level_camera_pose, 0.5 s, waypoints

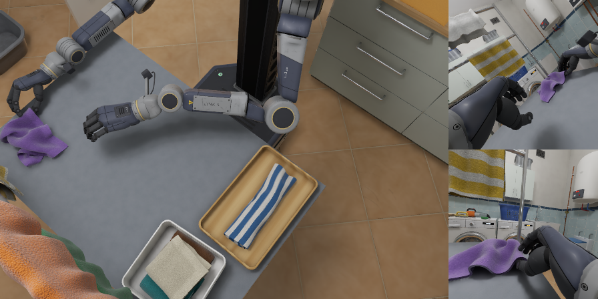R -613 1061 550, -24 60 -77, -77 -60 -22, 17, tips 15 30 124, 21 61 125, 4 62 125, -13 62 122, -28 65 109. L -356 997 464, -61 77 -19, 74 64 22, 35, tips 15 -22 124, 21 -72 126, 4 -72 126, -13 -72 121, -28 -74 109. Base. Camera 1099, 0 93 37, 100 0 0
R347765388476560423423440478017t500500500i500500500m500500500r500500500l500500500 L411749366439577481574564522035t500500500i500500500m500500500r500500500l500500500 B500500500

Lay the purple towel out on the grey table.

R347764389475560424423440478002t500507500i500491500m500490500r500488500l500490500 L411749366439577481574564522036t499501500
